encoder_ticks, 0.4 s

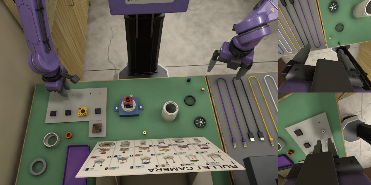R joints 144 14 -15 117 2 -29 91, 417 -372 52, 0 1 -100, -99 16 0, 23. L joints 145 52 35 119 -42 -84 48, 440 252 174, 0 0 -100, -39 -92 0, 94. Torso joints 766. Base. Camera 833 -86 796, -46 3 -89, 6 100 0
3691,2212,1877,3380,2072,1717,3079,23,3693,2644,2444,3397,1571,1096,2594,94,766,0,0,2048

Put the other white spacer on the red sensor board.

3674,2245,1831,3359,2086,1726,3083,23,3694,2643,2443,3397,1571,1096,2595,94,766,0,0,2048
